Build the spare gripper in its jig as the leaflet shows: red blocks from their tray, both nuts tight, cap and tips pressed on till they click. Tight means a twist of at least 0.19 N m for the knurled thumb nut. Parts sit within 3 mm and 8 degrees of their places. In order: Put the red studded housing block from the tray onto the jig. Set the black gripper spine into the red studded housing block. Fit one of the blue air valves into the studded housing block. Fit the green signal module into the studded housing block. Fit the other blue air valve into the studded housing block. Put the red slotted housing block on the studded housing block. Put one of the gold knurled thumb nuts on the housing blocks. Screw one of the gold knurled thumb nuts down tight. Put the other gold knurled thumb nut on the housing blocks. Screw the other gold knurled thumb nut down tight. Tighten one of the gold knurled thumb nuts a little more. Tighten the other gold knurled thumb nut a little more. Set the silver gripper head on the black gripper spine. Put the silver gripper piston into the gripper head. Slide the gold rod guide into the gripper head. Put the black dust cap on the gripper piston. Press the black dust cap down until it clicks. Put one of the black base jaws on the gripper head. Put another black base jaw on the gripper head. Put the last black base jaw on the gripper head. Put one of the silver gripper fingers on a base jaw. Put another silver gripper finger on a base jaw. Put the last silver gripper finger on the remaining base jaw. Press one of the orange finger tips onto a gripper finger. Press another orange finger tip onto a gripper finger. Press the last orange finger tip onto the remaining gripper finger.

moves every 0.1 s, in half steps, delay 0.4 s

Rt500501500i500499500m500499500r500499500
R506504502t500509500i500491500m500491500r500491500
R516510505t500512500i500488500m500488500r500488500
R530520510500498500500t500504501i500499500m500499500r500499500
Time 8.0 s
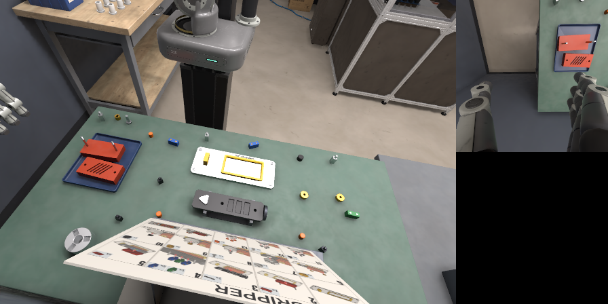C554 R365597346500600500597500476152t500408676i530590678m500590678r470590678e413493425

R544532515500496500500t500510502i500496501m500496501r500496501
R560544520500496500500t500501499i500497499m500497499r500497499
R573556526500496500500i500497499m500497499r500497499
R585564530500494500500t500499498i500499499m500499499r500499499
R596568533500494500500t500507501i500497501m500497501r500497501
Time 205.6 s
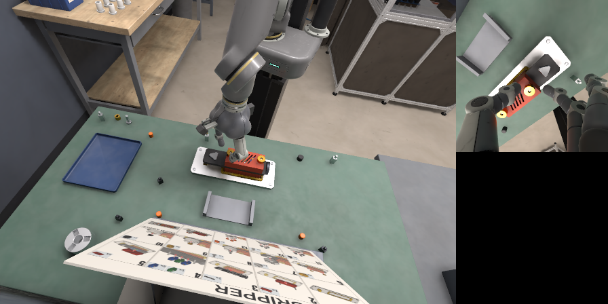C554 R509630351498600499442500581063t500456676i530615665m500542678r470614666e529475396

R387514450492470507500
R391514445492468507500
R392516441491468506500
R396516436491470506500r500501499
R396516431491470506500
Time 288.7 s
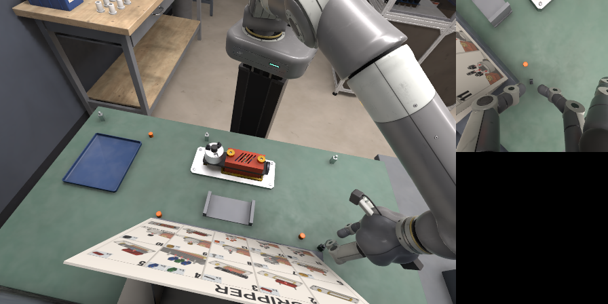C554 R583635287481596522576500565022t500476675i530624657m500521678r470625657e547534351

R497516498
Rt500495502
Rt500494503
Rt500493503
Rt500492503
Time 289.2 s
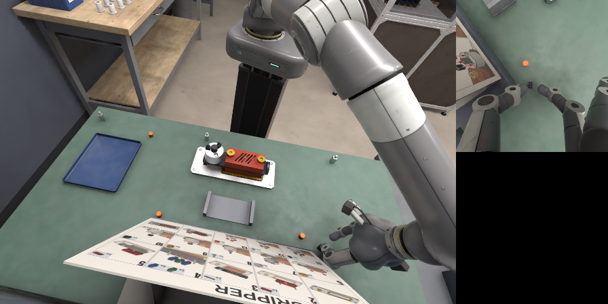C554 R584642288479595522574500567018t500480674i530624657m500521678r470625657e550539350

R492504497t500491503
Rt500491503
Rt500490503
Rt500490503
Rt500489503
hold
R488508496t500488503
R486512495501498498500
R485520494t500487503
R482530494500498497500t500486503
R479534494
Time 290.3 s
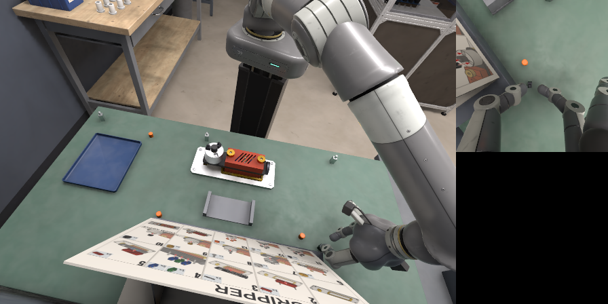C554 R584642288479595522574501567019t500479675i530624657m500521678r470625657e550539350

R478534496t500485503
R476536499t500484503
R473530499
Rt500485503
hold
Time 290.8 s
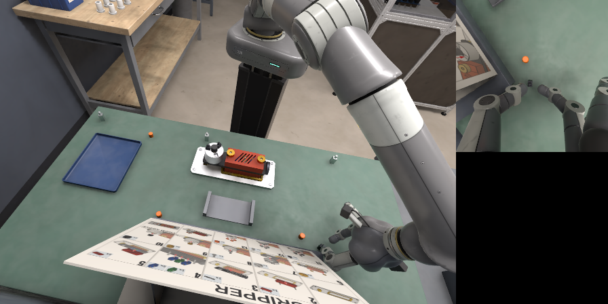C554 R585646287479596520571501570019t500479675i530624657m500521678r470625657e551542350

Rt500486503
hold
Rt500493502m500498500
Rt500502501m500496500
Rt500504500m500496500
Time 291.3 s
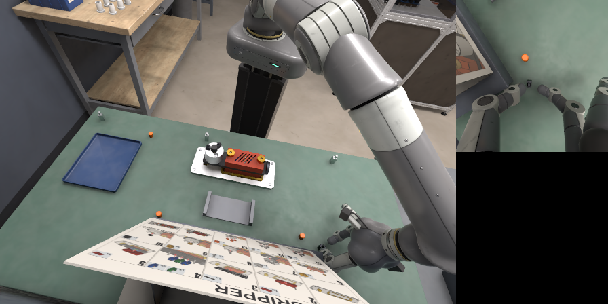C554 R586648287477595519570502571022t500476676i530624657m500521678r470625657e552543350

R472514501t500504500m500496500
Rt500503501m500496500
Rt500502501m500496500
R478514506t500501502m500496500
Rt500501502m500496500
Rt500499501m500495498r500499501
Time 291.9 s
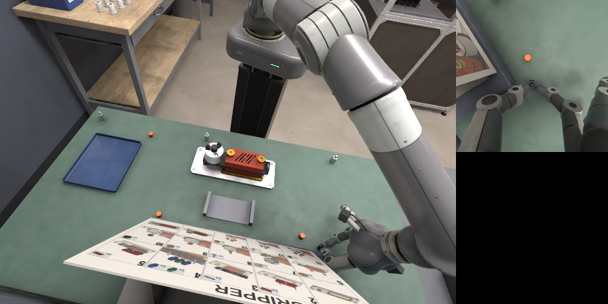C554 R584648286477595519570502572005t500487674i530624657m500516678r470625657e552543350

Rt500503498i500496503m500487494r500496504
Rt500506497i500493506m500483493r500492507
R482504507t500506497i500492507r500491507
R481494508t500507498i500492506m500484494r500492507
R476482515t500507497i500492506m500483493r500493505
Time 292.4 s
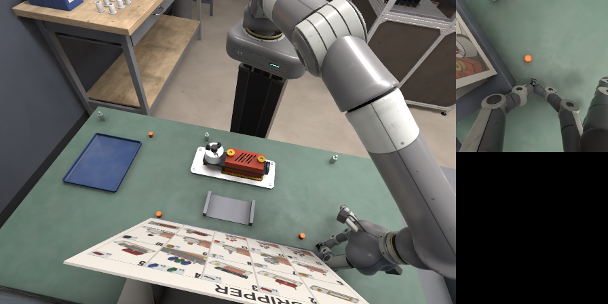C554 R584649286478595520570501571000t500492674i530623658m500511677r470624658e551543350

R469472521500510497500t500508497i500492505m500482492r500492505e450464503
R461470531500512497500i500492505m500481491r500492505
R473484519i500492505r500492505
R495494506t500509496i500492505r500492505
Ri500493504r500492504
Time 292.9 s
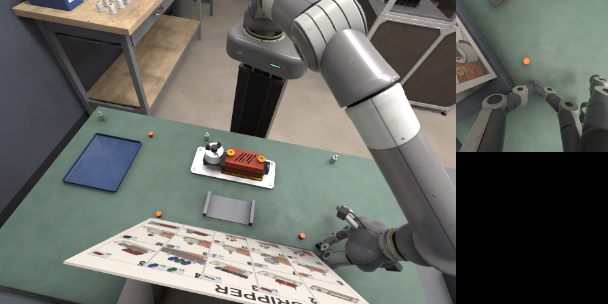C554 R581644290479595521572501569000t500493674i530610668m500510677r470610668e547539350

R502500501t500506497i500493504m500485494r500493504
Rt500500499i500491504m500494498r500491504
Rt500497500i500497501m500499499r500496502
Rt500498500i500503498m500499499r500503498
Ri500509495r500509495
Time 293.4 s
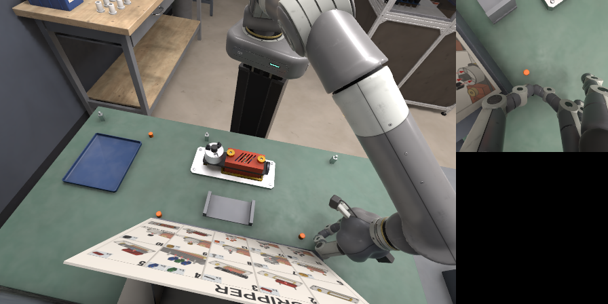C554 R579643292481596522574500567000t500492674i530599675m500510677r470599675e542535351

Ri500510494r500511494
Rt500504499i500509495m500492497r500510494
R500498500t500500501i500522484m500498501r500522484
R502496501t500500501i500519486
R503492502t500497501m500502501r500514489
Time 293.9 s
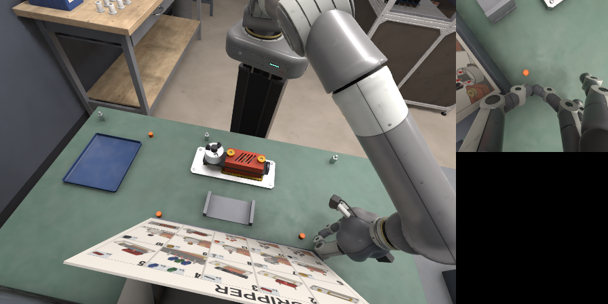C554 R579643292481596522574500567000t500489674i530603672m500510677r470603672e542535351

R509486504t500502499i500503498m500495497r500502498
R512480507t500508496i500495504m500487493r500496503
R512482507t500513494i500492506m500480490r500494505
R509488504t500510496i500492506m500484493r500492506
R506494502t500503499i500492506m500494498r500492506
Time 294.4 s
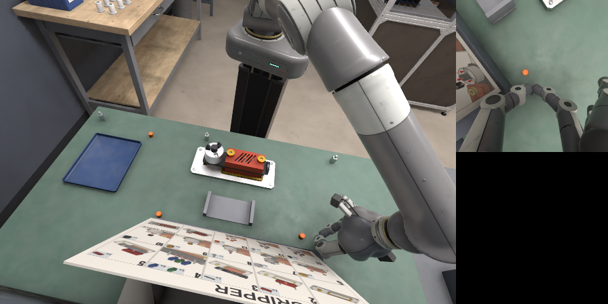C554 R580641292481596522574500567000t500488675i530624657m500510678r470623658e542534351

Rt500499500i500492505m500499500r500492505
Ri500492505m500499500r500494504
Ri500494504m500499499r500496503
Ri500498502m500499499r500499502
R500494500500502500500t500498500i500503499m500503500r500503499
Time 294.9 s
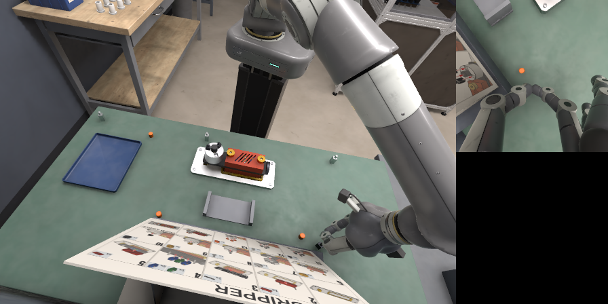C554 R582638293481596522574500567000t500489675i530612666m500508677r470613666e543532352

R500488500498504499500t500490501i500511493m500510501r500510493
R498486499497514498500t500485501i500515489m500516501r500513490
R500488497497526498500i500513489r500512491
R499492494494542498500i500508493
R498496493490554497500m500503500
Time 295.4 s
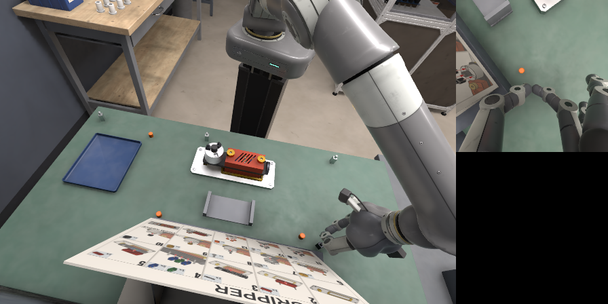C554 R582637293482596521576500565007t500484675i530614666m500514678r470615665e543531352

R496502492488566496500
R498508493486576495500r500502498
R499516492484584498500t500501500m500499500e474474511
R500520493483586500500e510452517
R500518493483584502500e524450518
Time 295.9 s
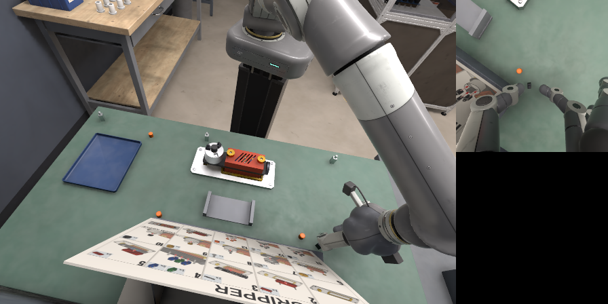C554 R582636292493598520596502528029t500473676i530624657m500525678r470623659e537528353

R500516493485578504500
R498514493488566503500
R496512495489554504500
R501508496492538504500
R503506500496524502500
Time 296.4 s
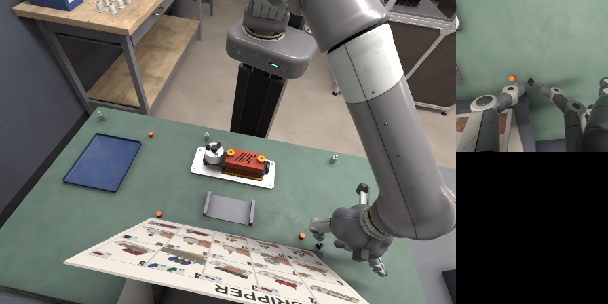C554 R583641289502600506587501451027t500474676i530625657m500524678r470623659e538519356

R501502498497512500500
hold
R500500500500500500500
hold
hold
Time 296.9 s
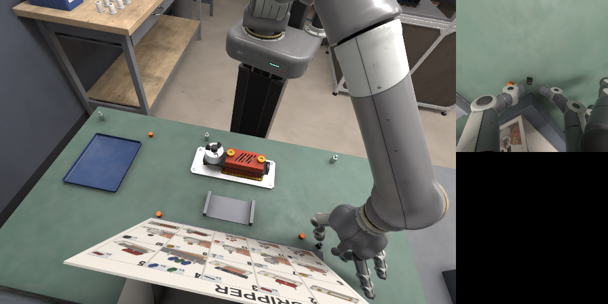C554 R582643288500600500566500425027t500474676i530625657m500524678r470623659e541517357

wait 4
R499498502
hold
hold
hold
R496502502500508500500
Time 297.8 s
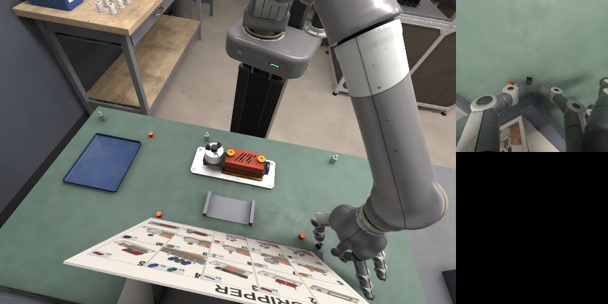C554 R582643288500600500566500425027t500474676i530625657m500524678r470623659e541517357

R494508505500514500500
R495516506500516500500
R497524508502516501500
R496528505
R499530502
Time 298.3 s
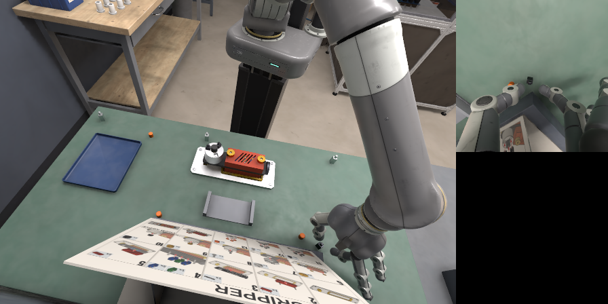C554 R581644289500600500561500420027t500474676i530625657m500524678r470623659e541516357

R500524500
R500516500
hold
hold
R500500500
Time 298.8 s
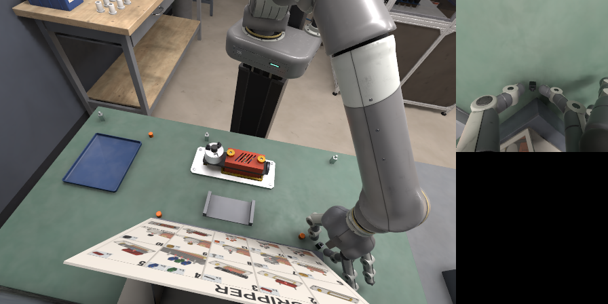C554 R581651289499600501556501417027t500474676i530625657m500524678r470623659e542520356

hold
Rt500504500m500496500r500502498
Rt500508500m500493500
Rt500504499i500499501m500494498r500501499
Rt500503500i500501500m500497500r500502498
Rt500505500m500496500
Rt500504500
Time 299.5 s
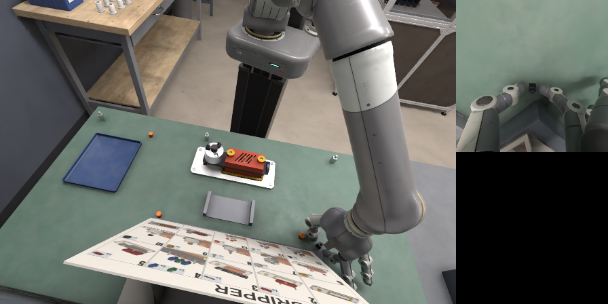C554 R581652289500600500556501417021t500477676i530625657m500521678r470623659e542521355

Rt500505500i500499501m500496500
Rt500503498i500499500m500494497r500502498
Rt500508496i500496503m500486494r500499501
Rt500512495i500492506m500480491r500494504
R500498500i500492506m500482492r500492506
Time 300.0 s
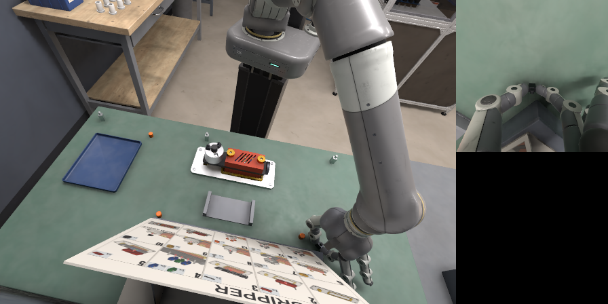C554 R581652289500600500556501417012t500482676i530624658m500517678r470622660e542521356

R500490500i500492506m500481492r500492506
R502484501i500492505r500492505
R508482506i500492505r500492505
R516484512t500512495i500492505r500492505
R527490518i500492505r500492505
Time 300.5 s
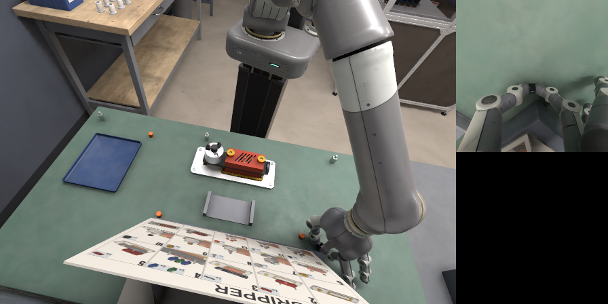C554 R581652289500600500556501417009t500483675i530616664m500515677r470615665e542520356

R533498520i500492504r500492505
R534504521i500492504r500494503
R530510520i500493504
R525514517
R520516513i500496503r500498501
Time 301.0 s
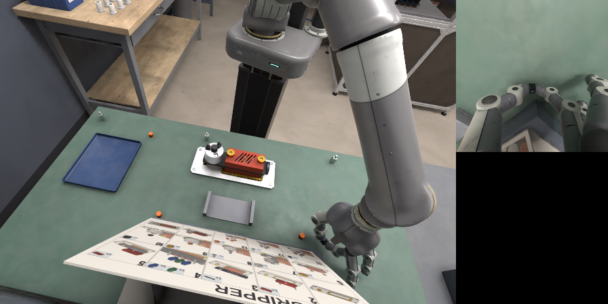C554 R586648292500600500556500417008t500483675i530605671m500515677r470603673e545517357

R512512507
R505506504i500498501r500497501
R502502501
hold
hold
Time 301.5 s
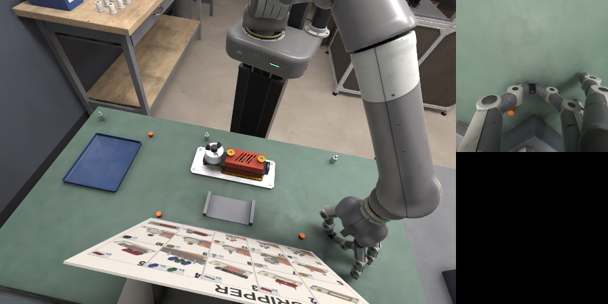C554 R593651297499600500556501417008t500483675i530596676m500515677r470598675e549518357

hold
Rt500506498m500490497
R500498500t500499500m500499500
Rt500498500m500501500
R500496500t500497500m500502499
R500490500t500497500m500503499
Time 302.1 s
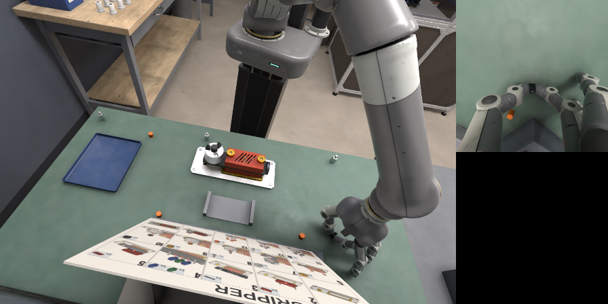C554 R593652297500600500556501417008t500483675i530595677m500515677r470595676e549518357

R499482502500498500500
R499476502500490500500m500502500
R500472500500480500500t500498500i500512494m500502501r500512494
R500470500500464500500t500498500i500517491r500517491
R500474500500450500500i500517490r500517490
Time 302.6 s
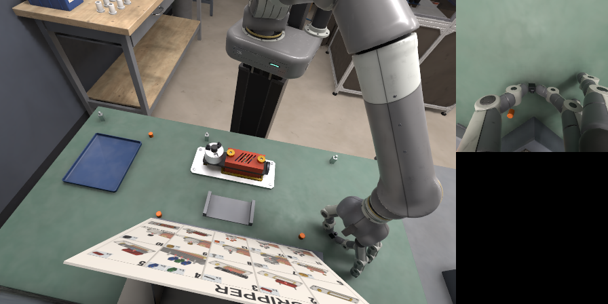C554 R593650297500600500556501417015t500480675i530595677m500518677r470595676e549517358

R498482499500434500500i500516489m500501500r500516489
R498488499500422500500t500499500i500513490m500501500r500514490e474508495
R500496500500414500500i500511491r500510492
R500502500500410500500r500505495
R499504502502412501500i500504497r500503497
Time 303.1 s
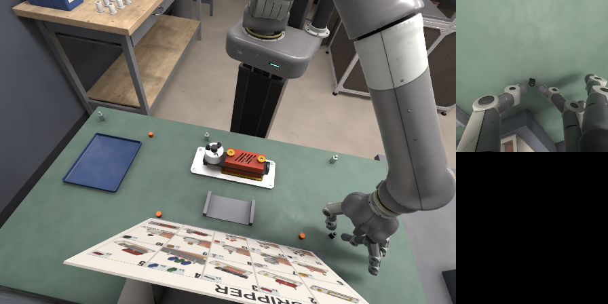C554 R593643297500600500580500440020t500477676i530611668m500520678r470611667e545514359

R500502500502418501500r500503497
R500502500500432500500r500503497
R498502499500446500500r500503497
R500502500500462500500r500503497
R500500500500476500500r500503497
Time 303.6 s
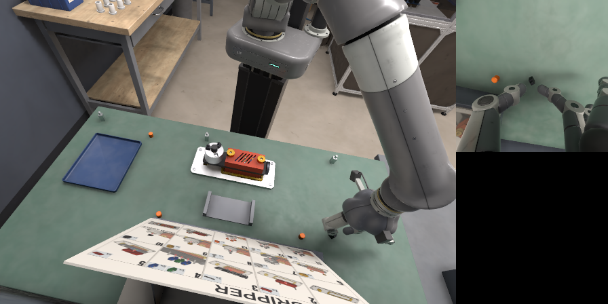C554 R593643297500600500598500519021t500477676i530625657m500521678r470620661e540517357

hold
R500500500500498500500r500503497
Rr500503497
hold
hold
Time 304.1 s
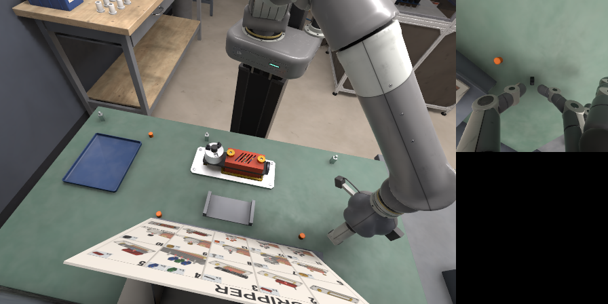C554 R593643297500600500583500556021t500477676i530625657m500521678r470618663e538518357

hold
Rr500506495
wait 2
R499506502r500505496
R499512502r500505496
R500520500r500505496
R500526500r500504496
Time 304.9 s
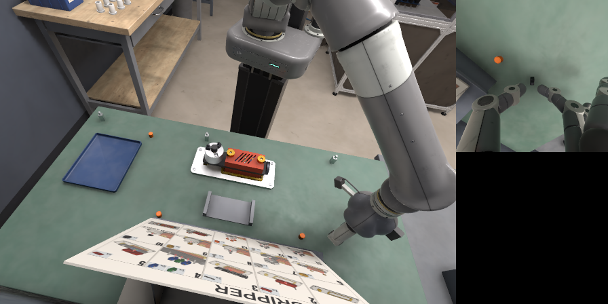C554 R593643297500600500583500556021t500477676i530625657m500521678r470618663e538518357

R502524501r500503497
R502514501
R500506500498500499500
hold
hold
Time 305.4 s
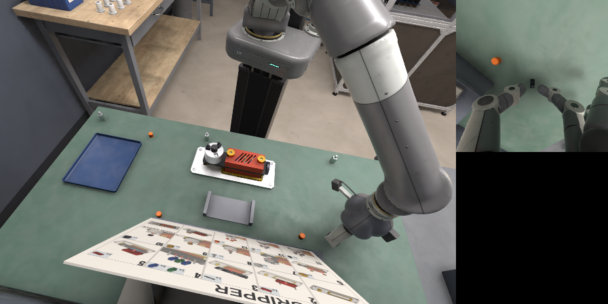C554 R593648297500600500583500556021t500477676i530625657m500521678r470623659e539522355

hold
Rt500504500m500495500
hold
Rt500504500m500495500
Rt500504500m500495500
Rt500504500m500495500
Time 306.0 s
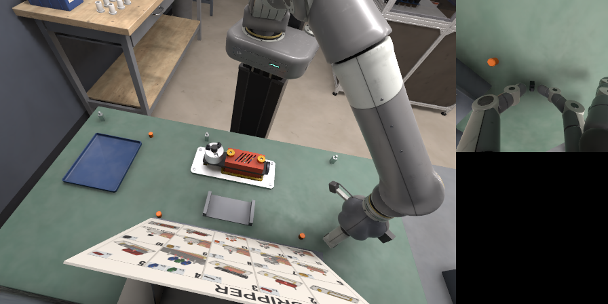C554 R593649297500600500583500556020t500477676i530625657m500520678r470625657e539522355

Rt500504500m500495500
Rt500504500m500495500
Rt500499500m500499499
Rt500504498i500498501m500492496r500498502
Rt500509496i500495505m500484492r500493506
